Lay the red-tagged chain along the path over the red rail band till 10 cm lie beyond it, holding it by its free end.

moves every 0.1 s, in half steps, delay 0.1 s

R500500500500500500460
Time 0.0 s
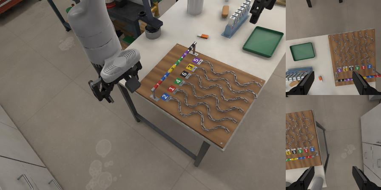C557 R468601321500600500425500434086e459511398 L583603385500600500425500434085e579528464

R509504500500500500460
R520510500500500500460
R540522502500500500465
R563532503500500500500
R580542502
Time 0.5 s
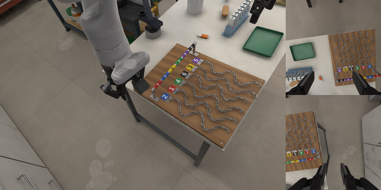C557 R475604321500600500425500434036e461512398 L583603385500600500425500434085e579528464

R584546502
R589548503
R589548503
R590546502
R591546504
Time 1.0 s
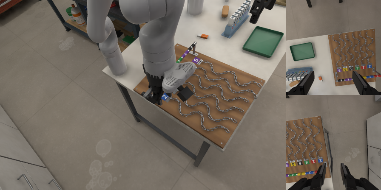C557 R499617321500600500425500434036e476518395 L583603385500600500425500434085e579528464

R591546504499498498500
R589546503
R589548503
R589548503
R588546501
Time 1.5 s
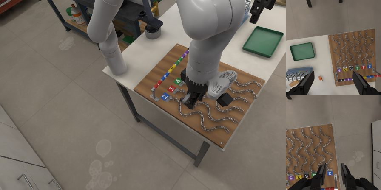C557 R524631322500600500425500433036e492528391 L583603385500600500425500434085e579528464

R590546502
R589548505
R589550503
R584554502
R577562501
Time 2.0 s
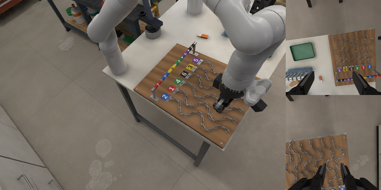C557 R549644323500600500426500433036e507542388 L583603385500600500425500434085e579528464

R567566499499498498500
R553568501
R537556499
R522540499
R510522498
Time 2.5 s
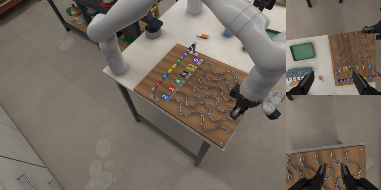C557 R564661323500600500426500433036e518558383 L583603385500600500425500434085e579528464

hold
R500500500
hold
hold
R499506498
R499516498
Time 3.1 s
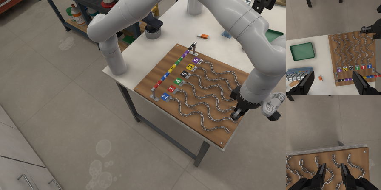C557 R565663323500600500426500433036e519560383 L583603385500600500425500434085e579528464

R498530501
R500540500
R500540500
R502532499
R502524499
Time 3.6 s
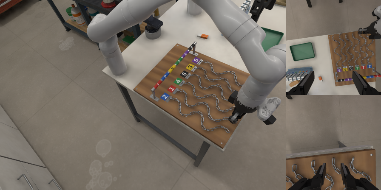C557 R565672323500600500426500433036e521564382 L583603385500600500425500434085e579528464

R500522500
R500514500
R500504500
hold
R500500500500500500464
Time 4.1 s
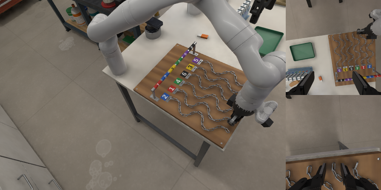C557 R565676323500600500426500433036e522566382 L583603385500600500425500434085e579528464

hold
R500500500
hold
hold
hold
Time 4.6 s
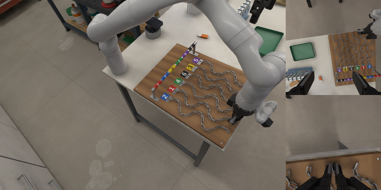C557 R565676323500600500426500433007e522566382 L583603385500600500425500434085e579528464

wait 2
R496486502500496500500
R491468504502492499500
R484444509502484499500
R472432516502478499500
R459426527504474498500
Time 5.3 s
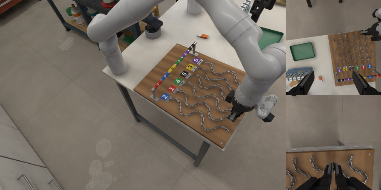C557 R562668325501600501433501426007e519560383 L583603385500600500425500434085e579528464

R446426537504470500500
R436428543504468500500
R436428543504468498500
R433430542504468500500
R433432542504468500500
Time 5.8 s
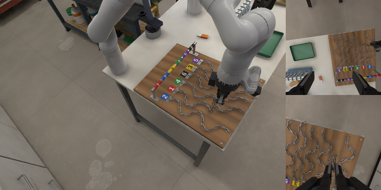C557 R546647335503600504457505410007e505538390 L583603385500600500425500434085e579528464

R430434544504468500500
R427438543506468499500
R423448543506466499500
R417454541504466500500
R414462538504466500500
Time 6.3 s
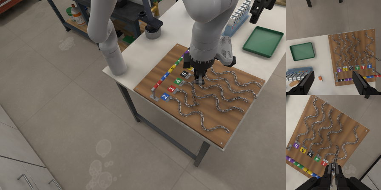C557 R523629349502599510492510401007e479518399 L583603385500600500425500434085e579528464

R411470537504466500500
R413480536504468500500
R422484532504470498500
R440488522504478498500
R460492513503486501500
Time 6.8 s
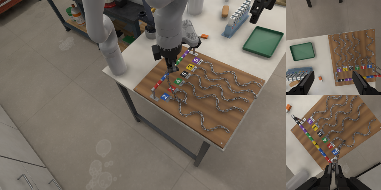C557 R502624357500599513519513403007e461511403 L583603385500600500425500434085e579528464

R482498508
hold
hold
hold
hold
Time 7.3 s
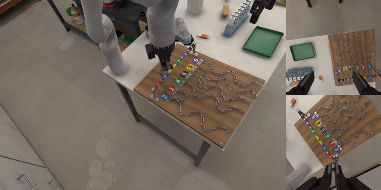C557 R499623359499599514523514404007e457510404 L582603385500600500425500434085e579528464

hold
hold
hold
R489498509502494499500
R476500519502488499500
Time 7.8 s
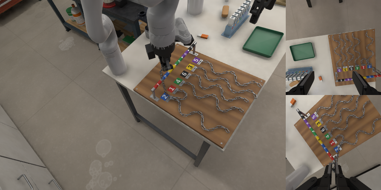C557 R499623359499599514524514404007e457510404 L583603385500600500425500434085e579528464

R463502531501482497500
R454504544504476498500
R447508549504472498500
R444516551504472498500
R443526549502472499500
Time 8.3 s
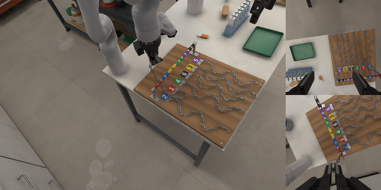C557 R486625370498599517544516412007e446508408 L583603385500600500425500434085e579528464

R446534546502472499500
R453546542504474498500
R461556535504476498500
R472570525502480499500
R481580517502482499500
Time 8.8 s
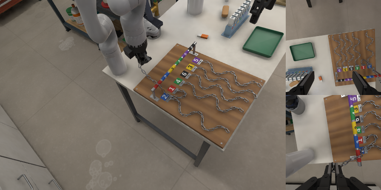C557 R474638381495598519565518426007e439507411 L583603385500600500425500434085e579528464

R488584512502484499500
R493584505499488498500
R499578503499492498500e586524458
R498572501499494498500e580528454
R498564501499496498500
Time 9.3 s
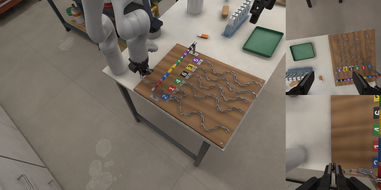C557 R471661384492598520574519436007e461511400 L583603385500600500425500434085e579528464

R500558500499498498500
R501546497
R502532499
R502516499
R500504500
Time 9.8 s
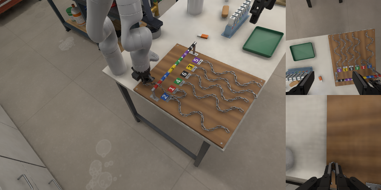C557 R471675384492598519575518437007e476520386 L583603385500600500425500434085e579528464

hold
hold
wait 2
R500500500500500500519
hold
hold
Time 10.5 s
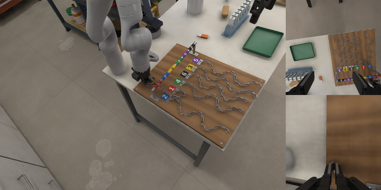C557 R471675384492598519575518437010e475520386 L583603385500600500425500434085e579528464

hold
hold
hold
R502498499
R501490497
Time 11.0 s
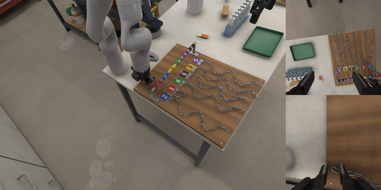C557 R471675384492598519575518437026e475520386 L583603385500600500425500434085e579528464

R501480497
R503464497
R505450491
R506436489
R508424488
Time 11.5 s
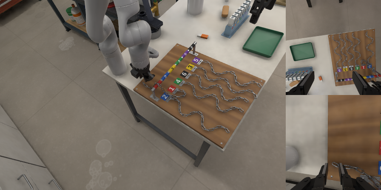C557 R472667382493598519575518437027e469515394 L583603385500600500425500434085e579528464

R509420485
R509426485
R509440490
R506460493
R503478497
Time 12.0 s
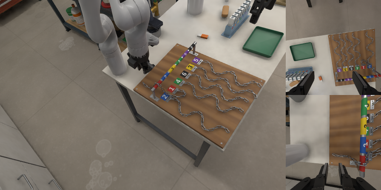C557 R474646379493598519575517436026e450508406 L583603385500600500425500434085e579528464

hold
hold
hold
hold
hold
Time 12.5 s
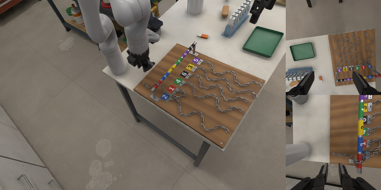C557 R474644379493598519575518437026e449508407 L583603385500600500425500434085e579528464

hold
hold
hold
hold
hold
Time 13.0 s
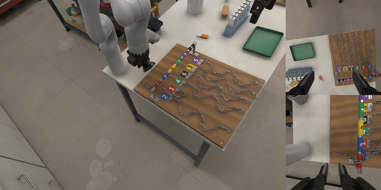C557 R474644379492598519575518437026e449508407 L583603385500600500425500434085e579528464

hold
hold
hold
hold
hold
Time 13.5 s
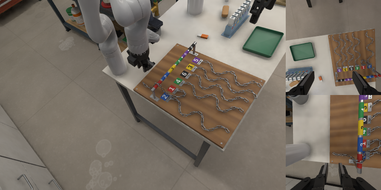C557 R474644379492598519575518437026e449508407 L583603385500600500425500434085e579528464

done
